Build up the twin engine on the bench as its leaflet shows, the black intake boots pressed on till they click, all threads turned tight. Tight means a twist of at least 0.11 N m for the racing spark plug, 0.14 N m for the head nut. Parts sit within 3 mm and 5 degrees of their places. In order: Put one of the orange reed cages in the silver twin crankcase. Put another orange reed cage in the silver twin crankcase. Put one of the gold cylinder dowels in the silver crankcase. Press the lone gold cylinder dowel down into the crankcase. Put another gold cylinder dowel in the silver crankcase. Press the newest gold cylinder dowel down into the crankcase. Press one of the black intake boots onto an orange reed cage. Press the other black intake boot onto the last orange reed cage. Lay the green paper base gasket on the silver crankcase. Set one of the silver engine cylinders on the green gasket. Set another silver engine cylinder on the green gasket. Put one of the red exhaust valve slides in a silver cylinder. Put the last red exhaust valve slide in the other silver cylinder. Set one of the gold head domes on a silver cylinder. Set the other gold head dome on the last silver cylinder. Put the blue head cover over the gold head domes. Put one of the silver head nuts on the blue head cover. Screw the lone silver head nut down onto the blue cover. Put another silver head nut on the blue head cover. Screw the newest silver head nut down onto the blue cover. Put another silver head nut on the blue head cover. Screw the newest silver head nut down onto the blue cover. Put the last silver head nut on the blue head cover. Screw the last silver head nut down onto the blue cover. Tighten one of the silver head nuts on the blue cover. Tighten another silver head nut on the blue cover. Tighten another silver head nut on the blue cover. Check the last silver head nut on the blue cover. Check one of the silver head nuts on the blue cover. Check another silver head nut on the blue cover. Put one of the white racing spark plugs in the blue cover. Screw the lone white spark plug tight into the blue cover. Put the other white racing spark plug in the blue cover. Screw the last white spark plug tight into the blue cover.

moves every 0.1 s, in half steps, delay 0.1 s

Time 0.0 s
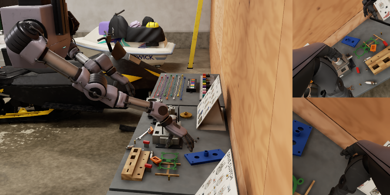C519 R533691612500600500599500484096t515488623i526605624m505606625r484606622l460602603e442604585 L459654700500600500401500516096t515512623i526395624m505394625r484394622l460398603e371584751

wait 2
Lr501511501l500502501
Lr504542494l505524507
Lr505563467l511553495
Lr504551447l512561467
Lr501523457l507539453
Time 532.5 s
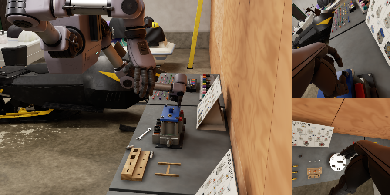C519 R489574502464589529561546436096t515488623i526605624m505606625r484606622l460602603e410516497 L544690750500600500519500402010t516471609i522436610m505457574r489460566l473462559e469631708

hold
hold
L500504500500492500500
L500512500500482500500i500501500
L500516500500478500500t500496500i500504500
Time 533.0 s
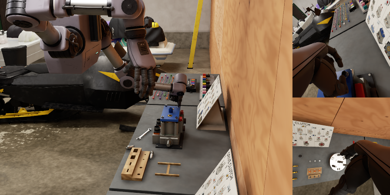C519 R489574502464589529561546436096t515488623i526605624m505606625r484606622l460602603e410516497 L544691750500600500523500403010t516471609i522436610m505457574r489460566l473462559e471630707

L500518498500476500500t500495500i500505500
L500512498500482500500i500505500
Lt500502500i500505500
L498502502i500505500
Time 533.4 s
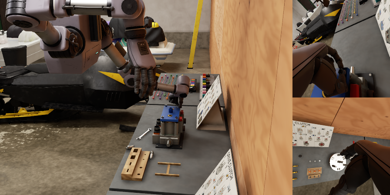C519 R489574501465589529561546436096t515488623i526605624m505606625r484606622l460602603e410516497 L544693750500600500536500407003t516467609i522441610m505457574r489460566l473462559e475628705

Li500505500
L500502500500518500500i500505500
L500502500500544500500i500505500
L498502500500560500500t500496499i500502498
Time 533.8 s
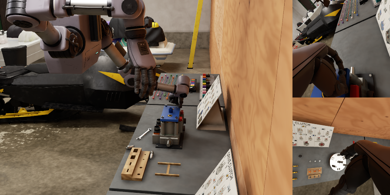C519 R489574502465589529561546436096t515488623i526605624m505606625r484606622l460602603e410516497 L544693751500600500532500405004t515470609i522445610m505457574r489460566l473462559e474629706

L500502500500564500500t501485495i499511493m500500498r500500498l500500498
L502502498500562500500t503477489i499518486m500500497r500500497
L502502500500562500500t503476488i498520485l500500498
L500502498500546500500t501489495i499510494m500501500r500500501l500500501
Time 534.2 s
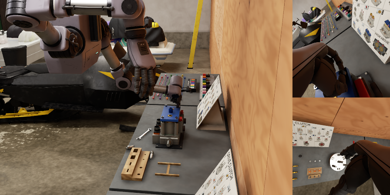C519 R489574502464589529561546436096t515488623i526605624m505606625r484606622l460602603e410516497 L544693751500600500488500401002t515468609i522445610m505457572r489460564l473462558e461633711

L500502498500522500500t500501500i500500499m500500502
Li500500499r500500502
Lt500502499i500499499
Lt500503500i500496500m500500501
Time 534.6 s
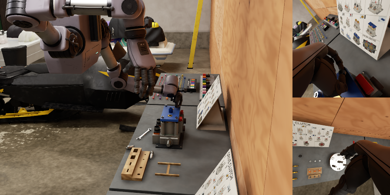C519 R489574502464589529561546436096t515488623i526605624m505606625r484606622l460602603e410516497 L544693751500600500468500405002t515468609i522444610m505457573r489460565l473462559e456634714

Lt500504500i500495500
Lt500505500i501492500r500500501
hold
Lt500501500i500497500
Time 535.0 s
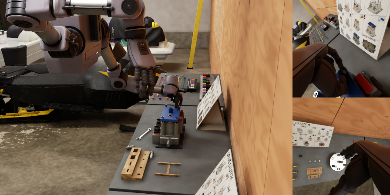C519 R489574502464589529561546436096t515488623i526605624m505606625r484606622l460602603e410516497 L544694751500600500468500405009t515472608i522439610m505457574r489460565l473462559e456634714

Lt500499500
Lt500498500m500500501
Lt501497499i500503499m500499500
Lt500498500i500500501
Li500499500
Lm500500501
Li500499500
hold
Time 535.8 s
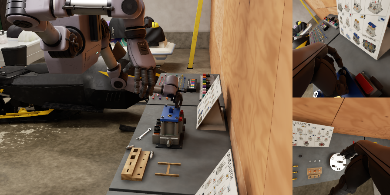C519 R489574502464589529561546436096t515488623i526605624m505606625r484606622l460602603e410516497 L544694751500600500468500405010t515471608i522436609m505456574r489460566l473462559e456634714

hold
hold
hold
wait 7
L492486501500494500500
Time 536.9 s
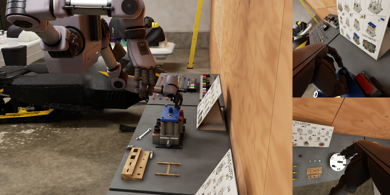C519 R489574502464589529561546436096t515488623i526605624m505606625r484606622l460602603e410516497 L544694751500600500468500405010t515471608i522436610m505456575r489460566l473462559e456634714

L480474504500486500500
L460480507500472500500
L442492508500458500500
L431500509500452500500
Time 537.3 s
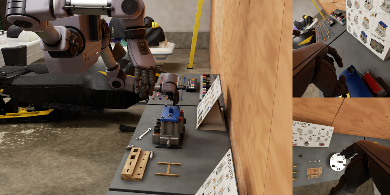C519 R489574502465589529561546436096t515488623i526605624m505606625r484606622l460602603e410516497 L538690752500600500483500401010t515471608i522436610m505456575r489460566l473462559e453634716

L433502509500452500500
L444502508500460502500
L460500505498470502500
L480500504498484500500
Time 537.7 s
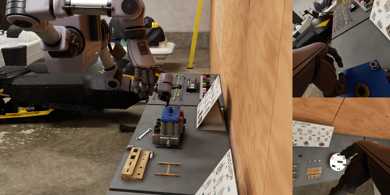C519 R489574502464589529561546436096t515488623i526605624m505606625r484606622l460602603e410516497 L525690753500600500514500401010t515471608i522436610m505456575r489460566l473462559e447634718

hold
hold
hold
hold
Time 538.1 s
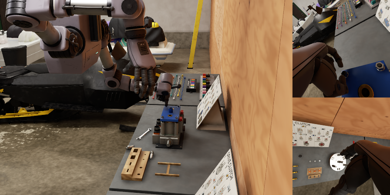C519 R489574502464589529561546436096t515488623i526605624m505606625r484606622l460602603e410516497 L524690754500600500519500402010t515471608i522436610m505456575r489460566l473462559e447634719

L500508500500506502500
L500514500500510502500t500498500i500502500
L498518500500514500500t500495500i500505500
L498516500500512498500
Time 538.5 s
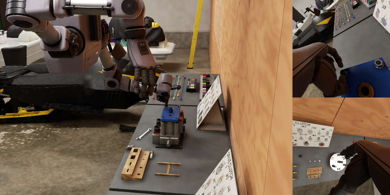C519 R489574502464589529561546436096t515488623i526605624m505606625r484606622l460602603e410516497 L524692754499600500514500401008t515470608i522437610m505456575r489460566l473462559e446634718

L500510500500508500500i500505500
Lt500503500i499505500
Li499505500
L498502500500504500500i499505500
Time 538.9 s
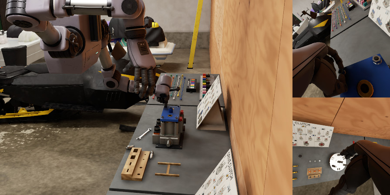C519 R489574502464589529561546436096t515488623i526605624m505606625r484606622l460602603e410516497 L524694754500600500509500400004t515469608i522443610m505456575r489460566l473462559e445634718

L500502500500524500500i499505500
L500502500500544500500i499505500
L500502498500554500500t501492498i500505497m500500499
L500504498500556500500t502482493i499513490m500500497r500500497l500500498
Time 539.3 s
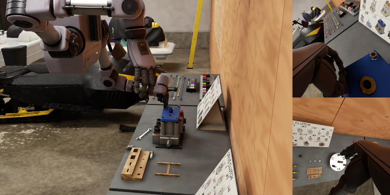C519 R489574502464589529561546436096t515488623i526605624m505606625r484606622l460602603e410516497 L524693755500600500487500401004t515471608i521447611m505456575r489460566l473462559e441634721

L500504498500558500500t503475488i498520484
L500502498498554500500t503480490i499518487r500500498
L498502498498534500500t501493497i500507496m500500501r500500501l500500501
L498504496500514500500t500500499i500501500m500500502r500500503l500500502
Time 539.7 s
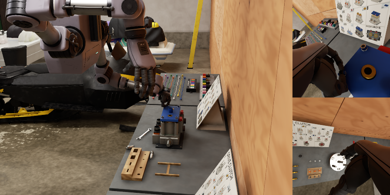C519 R489574502464589529561546436096t515488623i526605624m505606625r484606622l460602603e410516497 L524693755500600500451500413002t516469609i522446611m505456572r489460563l473462557e432630728

Lt499501499i500500499
Li500499500r500500501
L498504498t500502500i500499500
Lt500504500i500496500
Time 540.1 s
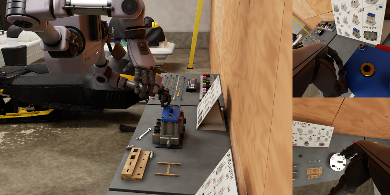C519 R489574502465589529561546436096t515488623i526605624m505606625r484606622l460602603e410516497 L524693754500600501448500414005t515470608i522444610m505456574r489460566l473462559e430629729

Lt500505500i501491499
Lt500503500i501493499
Lt500501500
Lt500499501
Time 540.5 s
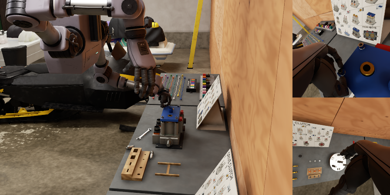C519 R489574502464589529561546436096t515488623i526605624m505606625r484606622l460602603e410516497 L524694754500600500449500414012t515474608i522436609m505456574r489460566l473462559e430629729

Lt500497501
Lt501496499i500503499
Lt501492497i500508497m500500497r500500497l500500498
Lt501490496i499510496
Lt499502501i500497501m500500501r500500501l500500501
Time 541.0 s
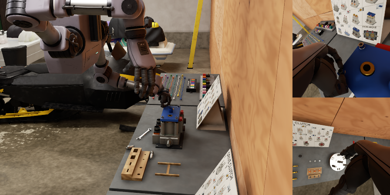C519 R489574502464589529561546436096t515488623i526605624m505606625r484606622l460602603e410516497 L524694754500600500449500414005t516468607i522441607m505456572r489460564l473462558e430629729

Lt499504502i500493503
L500494502t499503502
L500478502498504498500i500499501
L500462500498510498500t500499500
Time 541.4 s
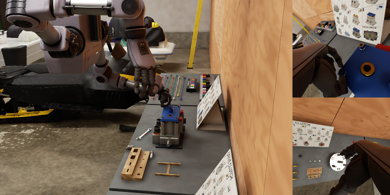C519 R489574501464589529561546436096t515488623i526605624m505606625r484606622l460602603e410516497 L524693754500600500448500414010t515471608i522436610m505456574r489460566l473462560e430629729

L500458500500514500500
L500464500500516500500
L500480500498512498500
hold
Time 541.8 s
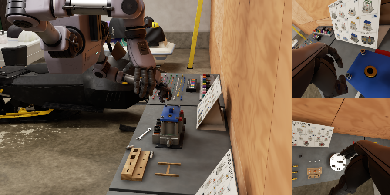C519 R489574502464589529561546436096t515488623i526605624m505606625r484606622l460602603e410516497 L524685754501600500440500420008t515470608i522437609m505456574r489460566l473462560e427623738

L500500498500502500500
hold
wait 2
Lt500503504i500496506m500501504
Lt499514513i501483515m500495523
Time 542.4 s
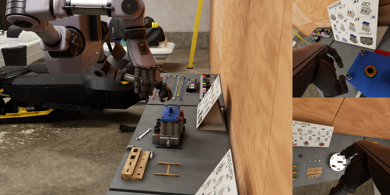C519 R489574502464589529561546436096t515488623i526605624m505606625r484606622l460602603e410516497 L524685754501600500439500421008t515470608i522437609m505456574r489460566l473462560e427622738

Lt500526516i503467515m500472544
Lt500537510i503467508m500446544
Li502475500m500448527
Lm500463507
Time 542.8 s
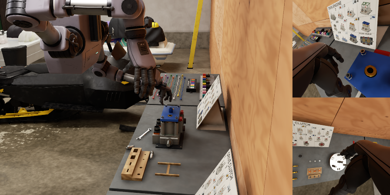C519 R489574502464589529561546436096t515488623i526605624m505606625r484606622l460602603e410516497 L524685754501600500439500421061t515495625i525406626m505432618r489460566l473462560e427622738

Lt500506499m500483500
hold
hold
hold
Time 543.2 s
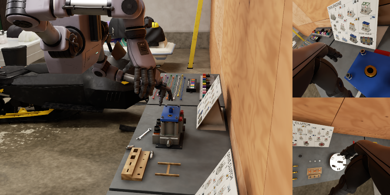C519 R489574502464589529561546436096t515488623i526605624m505606625r484606622l460602603e410516497 L524685754501600500439500421096t515512623i526394624m505394625r489460566l473462560e427622738

L491490491498508500500t500493501i499506501m500504500
L476482476498520500500t500489501i499509501m500507500
L457484457498534498500t500487501i499511501m500510500
L439492438494546498500t500489500i499510500m500511500
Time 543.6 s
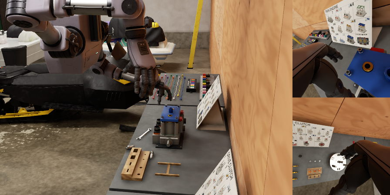C519 R489574502465589529561546436096t515488623i526605624m505606625r484606622l460602603e410516497 L521682751501600499431500427088t515503624i525402625m505399625r489460566l473462560e424619741

L426496425492554499500t500489500i499510500m500511500
L417498414492560499500t500489500i499511500m500511500
L415500410492562499500t500489500i499511500m500511500
L413502408492564501500t500489500i499511500m500511500
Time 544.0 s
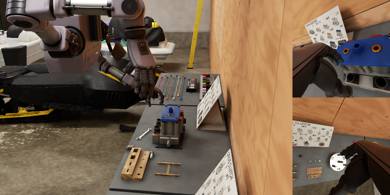C519 R489574502464589529561546436096t515488623i526605624m505606625r484606622l460602603e410516497 L505681734501600494408498460061t515490624i524415626m505413625r489460566l473462560e410605750

L415500410492564501500t500490500i499511500m500511500
L415502410492564499500t500491500i499511500m500511500
L415502410492562499500t500491500i499511500m500511500
L417506414492560499500t500491500i499506500m500511500
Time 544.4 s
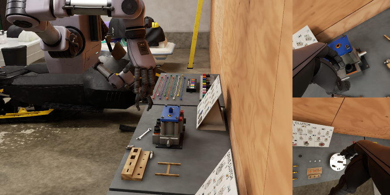C519 R489574502464589529561546436096t515488623i526605624m505606625r484606622l460602603e410516497 L486682715497600490400498505035t515478624i523429626m505426625r489460566l473462560e399596752

L428524425492558501500t500497500i499506500m500505500
L439542436494554500500t500496500m500505500
L456566451494546500500t500496499i500504499m500502499
L471596466494540502500t501484495i499508497m500508497r500500497l500500498
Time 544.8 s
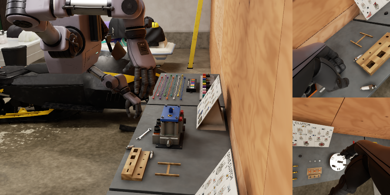C519 R489574502464589529561546436096t515488623i526605624m505606625r484606622l460602603e410516497 L472688700493599488410499544021t515472625i522436626m505435625r489460566l473462560e387600742

L487616481494534502500t500500499i500501500m500501500r500501500l500501500
L497622490496528502500t501493498i500503499m500503499r500500499l500500499
L502610498498520502500t500507503i500496502m500497502r500500502l500500501
L502588498498516500500t500498500i500501500m500501500r500499500l500499500
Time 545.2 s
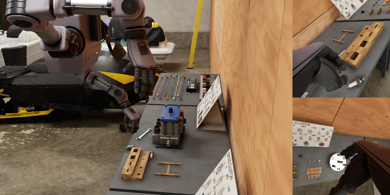C519 R489574502464589529561546436096t515488623i526605624m505606625r484606622l460602603e410516497 L469712697489599487423500563010t516464622i522440624m505439624r489460565l473463559e390615729

L500554500498510500500t499506502i500497501m500498501r500500501l500500501
L500522500
hold
L500500500
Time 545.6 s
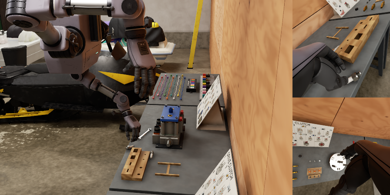C519 R489574502464589529561546436096t515488623i526605624m505606625r484606622l460602603e410516497 L469721696488598487426500568016t515469624i522437625m505437625r489460566l473463560e396623724

hold
hold
L500516502
L500532502
L502538500
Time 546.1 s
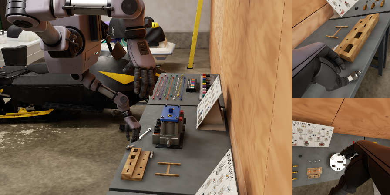C519 R489574502464589529561546436096t515488623i526605624m505606625r484606622l460602603e410516497 L469724697488598487426500568018t515470625i522437625m505437625r489460566l473463560e396624723

L500536498t500497500i500502500m500501500
L500534500t500494500i500505500m500504500
L500530500
L500518500t500495500i499505500m500505500
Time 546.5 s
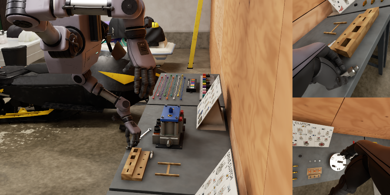C519 R489574502464589529561546436096t515488623i526605624m505606625r484606622l460602603e410516497 L469731696488598487426500568012t515466625i522440625m505439625r489460566l473463560e400628720

Lt501500500m500505500
Lt501496499i500502499m500501500
Lt501490496i500504498m500502498r500500498l500500498
Lt501484495i500506498m500503498r500500497
Lt501484495i499507498m500505498l500500497
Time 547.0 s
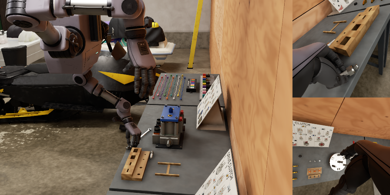C519 R489574502464589529561546436096t515488623i526605624m505606625r484606622l460602603e410516497 L469733696489598487426500568008t515465625i521442625m505441625r489460566l473463559e401629719

Lt502486496m500506498r500500497
Li499508497r500500497l500500498
L500498500t502487495l500500498
L500478500r500500497l500500498
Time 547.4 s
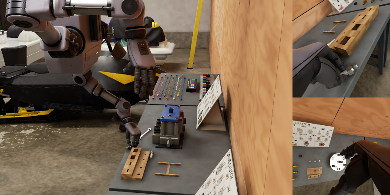C519 R489574502464589529561546436096t515488623i526605624m505606625r484606622l460602603e410516497 L469733696488598487426500568007t515464624i521442626m505441625r489460562l473463556e401629719

L502456502502500500500
L507436508508496495500r500499497l500499498
L515422509513492491500
L523406516513490491500
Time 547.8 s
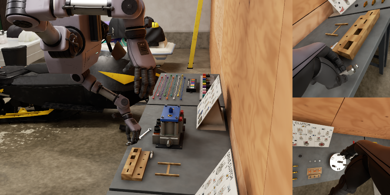C519 R489574502464589529561546436096t515488623i526605624m505606625r484606622l460602603e410516497 L470724697490599489426500567007t515464624i521442625m505441625r489460559l473462554e396625722

L534394521513488489500r500499499l500499498
L540386527515486487500
L538388523517486485500
L540392525523486484500r500499499l500499499
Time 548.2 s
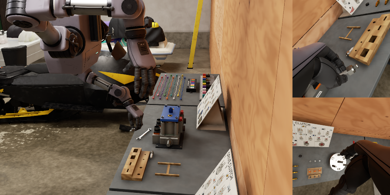C519 R489574502464589529561546436096t515488623i526605624m505606625r484606622l460602603e410516497 L476703702498600499420499560007t515464624i521442625m505441625r488458557l473461552e390614730

L544398529529486482500
L559412536536484477500
L571430543544480473500
L584458550552478470500
